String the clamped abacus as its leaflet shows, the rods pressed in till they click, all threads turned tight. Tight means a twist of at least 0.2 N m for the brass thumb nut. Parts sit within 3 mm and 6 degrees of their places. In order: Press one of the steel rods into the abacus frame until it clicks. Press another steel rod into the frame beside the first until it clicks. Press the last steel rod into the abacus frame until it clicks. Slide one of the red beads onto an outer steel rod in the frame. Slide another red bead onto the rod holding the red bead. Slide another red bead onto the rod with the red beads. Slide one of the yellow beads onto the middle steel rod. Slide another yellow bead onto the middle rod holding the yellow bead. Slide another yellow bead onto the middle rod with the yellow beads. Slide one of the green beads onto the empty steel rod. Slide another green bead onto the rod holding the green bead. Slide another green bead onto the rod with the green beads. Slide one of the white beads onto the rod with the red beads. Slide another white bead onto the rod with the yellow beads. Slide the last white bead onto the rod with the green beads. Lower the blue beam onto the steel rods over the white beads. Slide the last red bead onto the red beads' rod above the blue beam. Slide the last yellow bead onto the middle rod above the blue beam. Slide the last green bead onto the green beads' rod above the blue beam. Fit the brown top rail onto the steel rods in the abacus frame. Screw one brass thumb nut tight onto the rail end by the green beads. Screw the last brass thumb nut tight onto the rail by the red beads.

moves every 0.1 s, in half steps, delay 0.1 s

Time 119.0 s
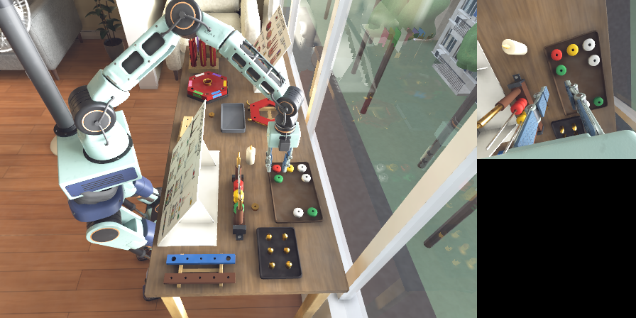C549 R540704417499600500600501500042e470591446

R522550520500500498500
R512530508
R505514503
R500504500
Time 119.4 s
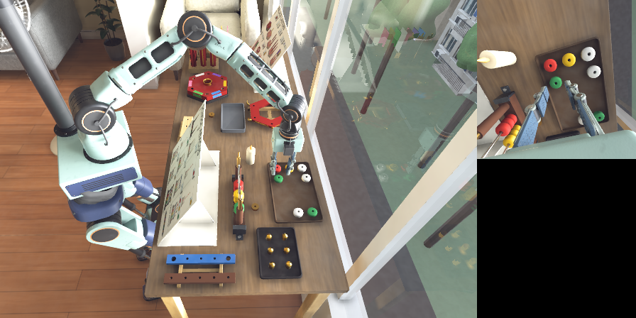C549 R543711420500600500600500500042e473597446

hold
hold
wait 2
R498512500
R498526500
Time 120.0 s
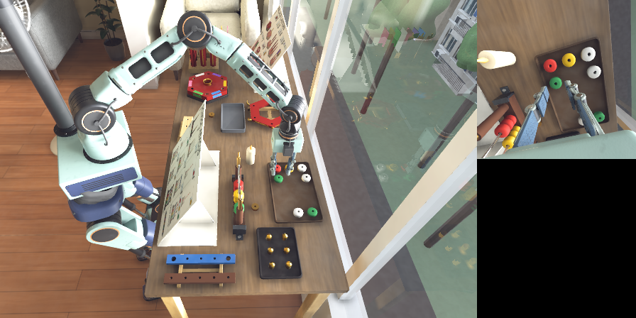C549 R543711420500600500600500500042e473596446

R498538500
R500542502
R498530502
R500514500
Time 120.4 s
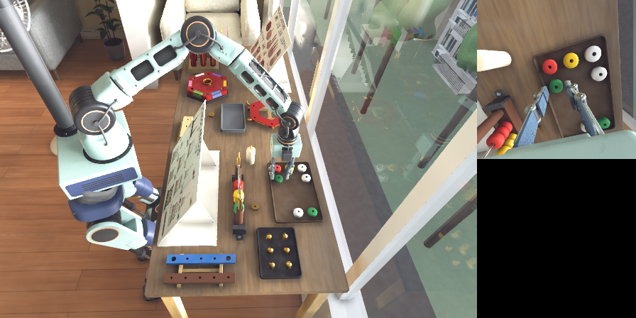C549 R543720421500600500600500500042e475601446

R500504500e501506504
Re499504506
hold
R500500500500500500486
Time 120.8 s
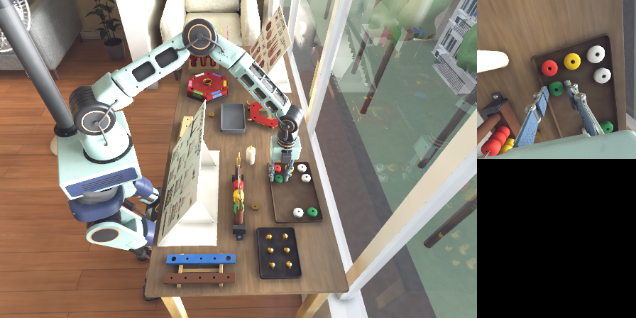C549 R543721421500600500600500500042e475602447

R500500500
hold
hold
hold
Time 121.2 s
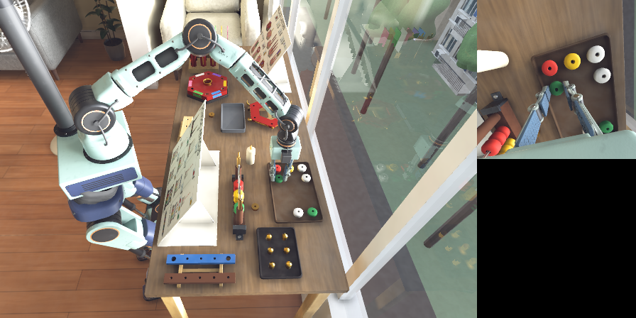C549 R543721421500600500600500500033e475602447

R500500500500500500494
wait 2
R500484500
R498464498
R492434491
R485414484
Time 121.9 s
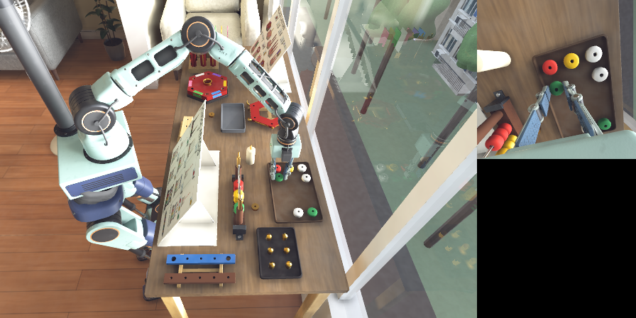C549 R542715420500600500600500500033e473596446

R473412472e466442492
R463418462e462442491
R453424453e460440483
R446430447e459440477
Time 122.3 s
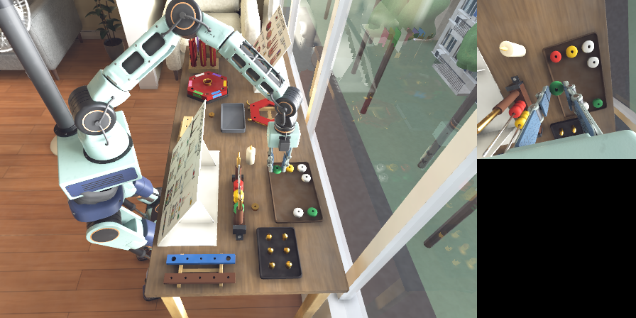C549 R536696414501600500600499500033e464582444

R443440443e461446474
R440446438500500502500e461450474
R438452436e461454472
R435456434e458456469
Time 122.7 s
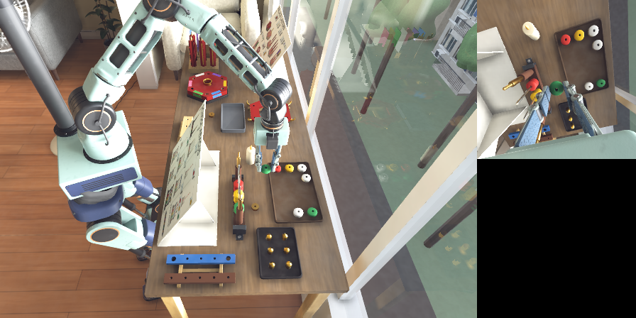C549 R522683401501600501600499501033e454570438

R436460434e458460469
R436466436e460466471
R446474449500500502500e469474475
R463484462e481484483
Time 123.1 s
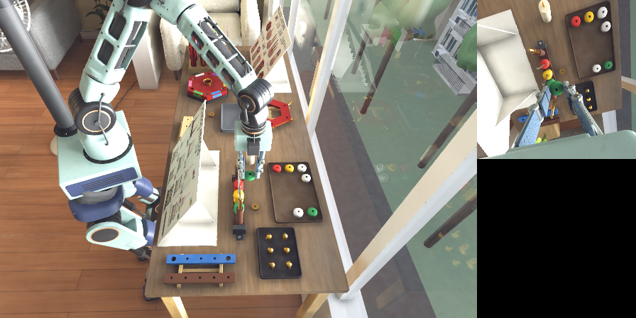C549 R508675387501600501600499500033e445562431

R480492477
R492496491
hold
hold
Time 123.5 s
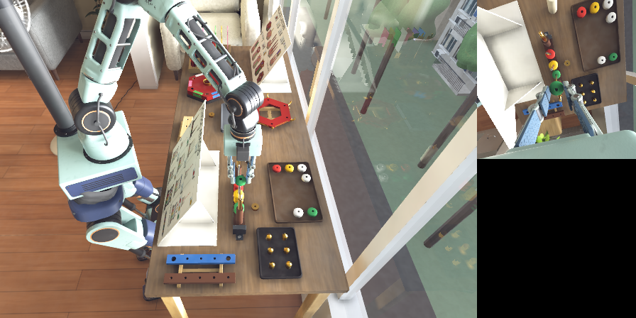C549 R504673383500600501600500501033e444561429

hold
R500500500
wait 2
R500512500
R500526500500498498500
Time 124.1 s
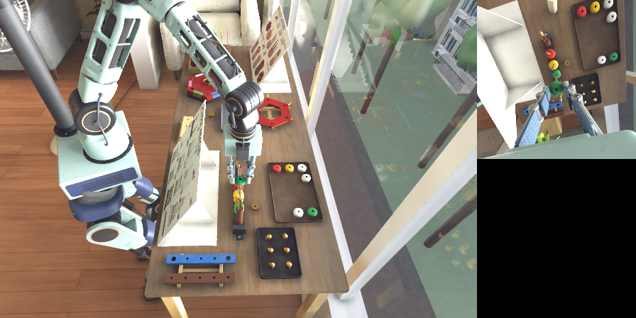C549 R504674383500600501600500501033e444561429

R500528500
R500526500
R500536500
R500554500
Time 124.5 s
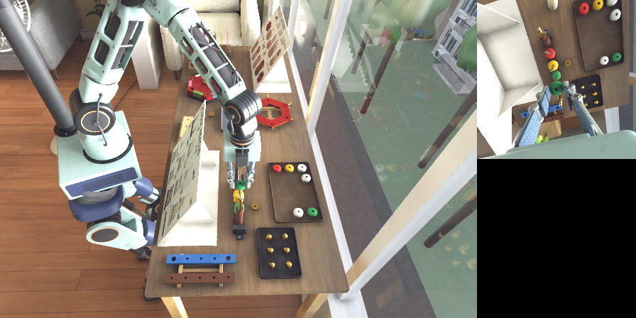C549 R504681383501600501600499502033e448563429

R500574500e545532502
R500590500e553540501
R500586502e548538494
R500576500e541534491
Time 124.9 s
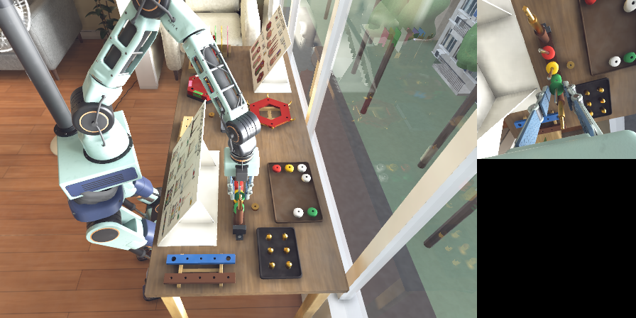C549 R504699383500600501600500501033e458571429

R500548500
R500520500500500500510
R500504502500500500509
R500502502
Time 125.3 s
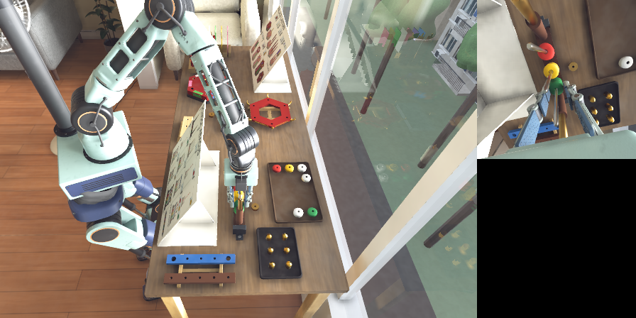C549 R504706383501600501600499501042e462574428

hold
hold
hold
R500482500
R500460500
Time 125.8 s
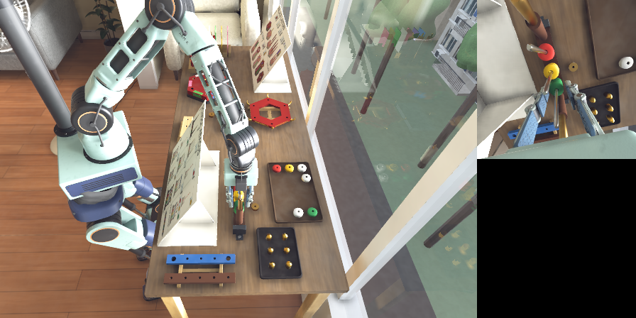C549 R504705383501600501600499501042e461573428

R500430500
R502408500e449460511
R502400502e447462511
R507404505e451468509
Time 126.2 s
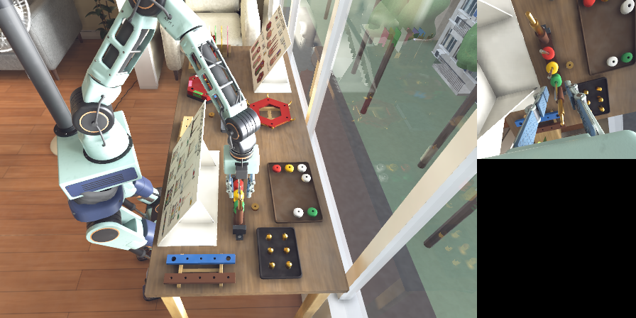C549 R504686383501600501600499501042e450565430

R527432517e479488510
R552462531e509508517
R572500542e536530522
R584524550e553546525
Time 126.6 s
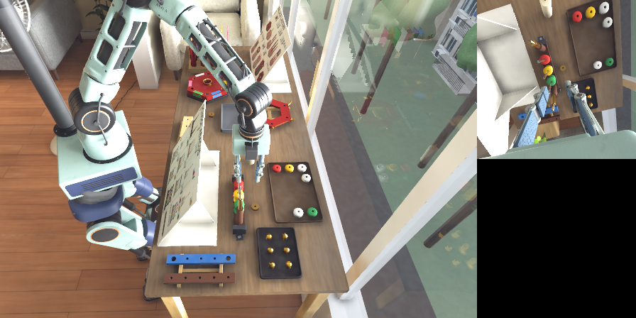C549 R514677389501600501600499501042e451566433

R584536550e557554522
R582542550e554556521
R580546549
R582550548
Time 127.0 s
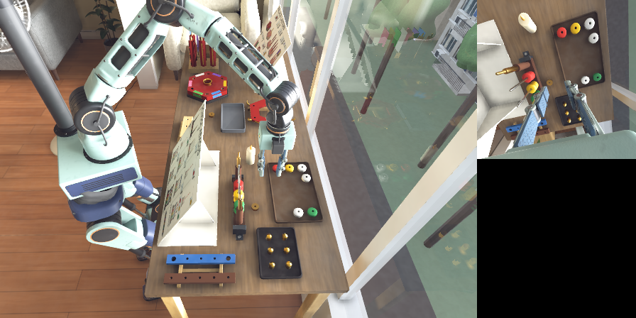C549 R533686400500600500600500501042e464579438

R580552549
R580554549
R579554547e548578508
R579556547500500498500
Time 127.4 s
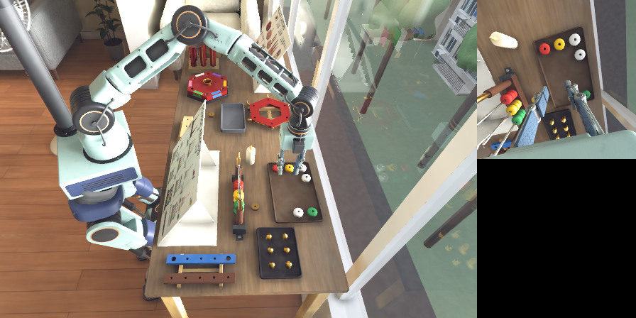C549 R550697410500600500600500501042e475595439

R577558547
R574554542
R561546536
R545534526
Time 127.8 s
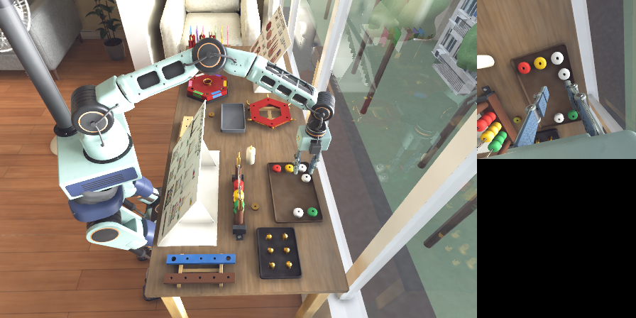C549 R566708420499600499600501501042e484614436

R527520515
R513508506
hold
R502500500
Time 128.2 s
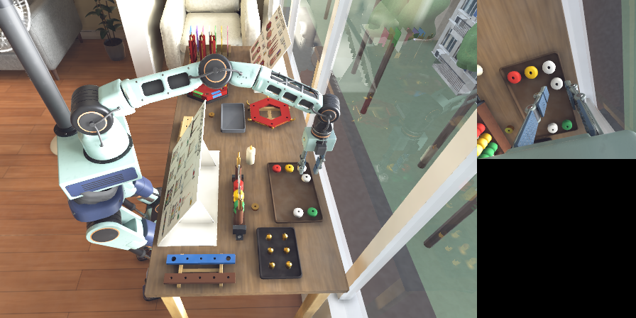C549 R570711422500600500600500501042e486620434

hold
hold
hold
R500512498
R500526498
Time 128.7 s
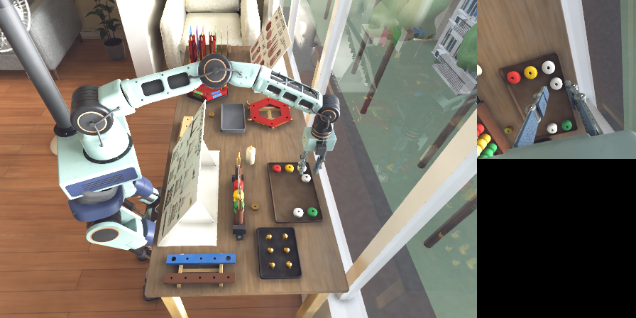C549 R570712422501600500600499501042e486620434

R500538500
R500540500
R500530500
R500514500
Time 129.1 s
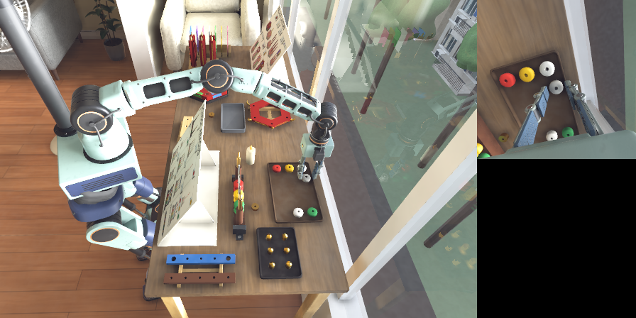C549 R570719421500600500600500501042e487624434

hold
R500500500
R500500500500500500486
hold
hold
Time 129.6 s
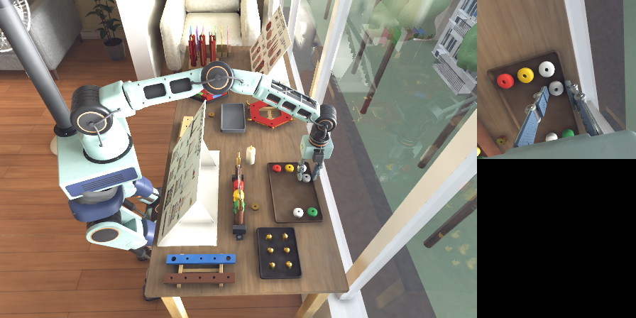C549 R570720421500600500600500501038e487625434

hold
hold
R500500500500500500494
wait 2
R500484500
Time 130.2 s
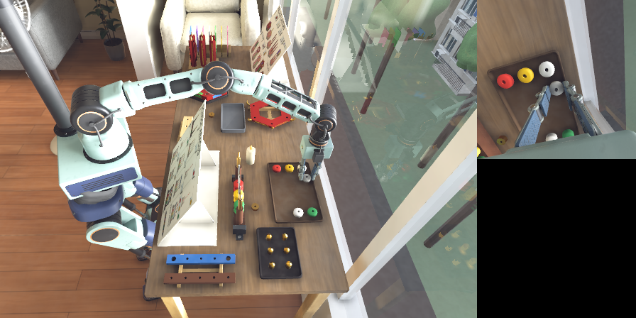C549 R570720421500600500600500501033e487625434

R500462500
R494432499e492458510
R483412495e483438517
R464408490e470418524
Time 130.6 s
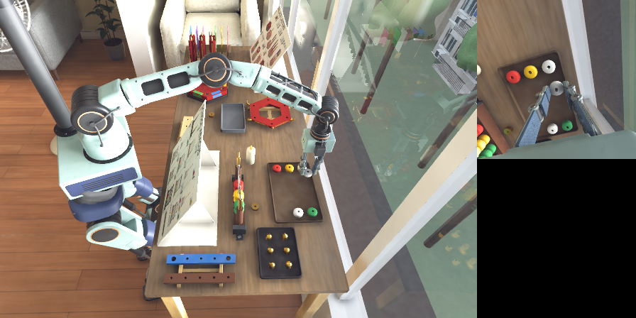C549 R568707421501600500600499501033e484615436

R445416485e460408527
R429426480
R421434478
R414446475
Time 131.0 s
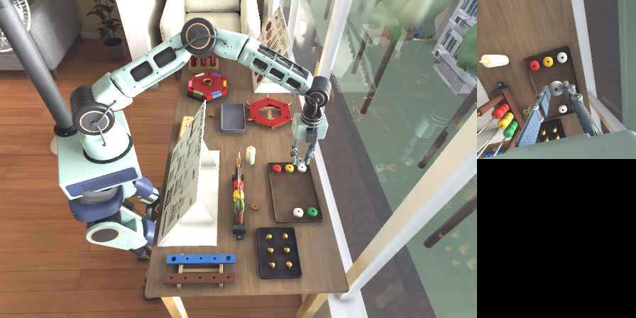C549 R554690417501600501600499501033e473594441

R410450473
R410458473e438428507
R406462474e436434505
R406466472e435438497
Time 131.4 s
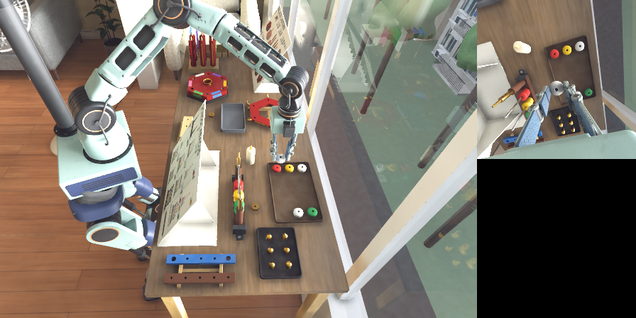C549 R533681412501600501600499501033e458576443

R403470470e431440490
R401472471e428442484
R408476474e432448482
R425482479500500502500e444460482
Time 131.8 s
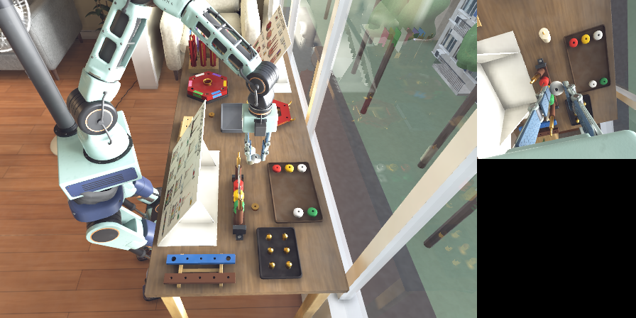C549 R512675406501600501600499501033e442563439

R444488484e457474485
R470494489e476486492
R487498494
hold
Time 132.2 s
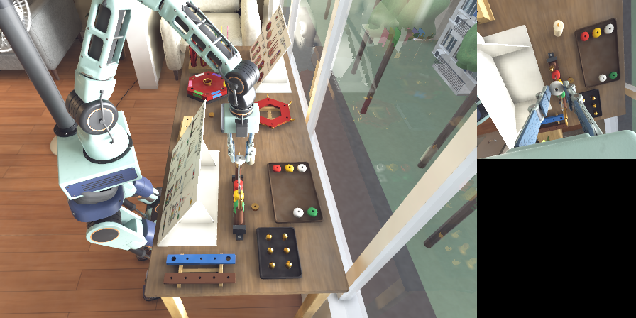C549 R504673404501600501600499501033e436559437

R500500500
hold
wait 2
R500512500
R500524500
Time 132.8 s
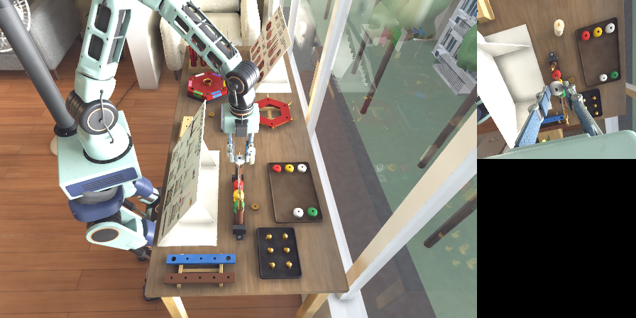C549 R504674404500600501600500501033e437559437

R500528500
R498524498
R498530500
R500542502
